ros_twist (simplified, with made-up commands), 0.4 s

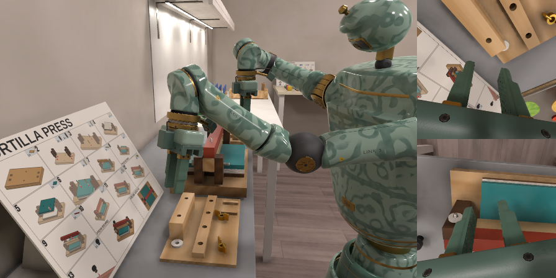R 393 -281 180, 1 0 -100, 0 100 0, 30. L 665 111 124, 18 16 -97, -39 92 8, 31. Base. Camera 694 689 397, -17 -94 -29, -98 18 -1

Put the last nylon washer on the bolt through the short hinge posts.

right_twist: {linear: {x: 0.000, y: 0.000, z: 0.000}, angular: {x: 0.00, y: 0.00, z: 0.00}}
right_gripper: {position: 0.030}
left_twist: {linear: {x: 0.005, y: 0.068, z: -0.106}, angular: {x: -0.44, y: 0.18, z: 1.49}}
left_gripper: {position: 0.031}
cmd_vel: {linear: {x: 0.000, y: 0.000}, angular: {z: 0.000}}
